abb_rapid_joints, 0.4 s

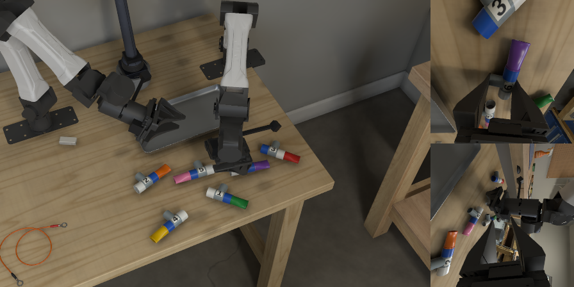R joints 37 -13 141 -12 73 73, 320 4 952, 52 75 -41, 11 42 90, 34. L joints 29 32 87 59 89 -70, 425 141 816, 2 -3 -100, 99 -15 3, 45. Camera 1245 -395 2139, -54 30 -78, 44 90 4
T_ROB_R: MoveAbsJ [36.5,-12.9,140.6,-12.1,73.3,73.5], vmax, fine, tool0;
T_ROB_R: g_MoveTo 34.3;
T_ROB_L: MoveAbsJ [29.1,32.0,87.3,58.7,89.1,-69.6], vmax, fine, tool0;
T_ROB_L: g_MoveTo 45.2;

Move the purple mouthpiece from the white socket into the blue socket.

T_ROB_R: g_MoveTo 33.8;
T_ROB_L: MoveAbsJ [29.1,32.0,87.6,58.6,89.1,-69.6], vmax, fine, tool0;
T_ROB_L: g_MoveTo 64.2;
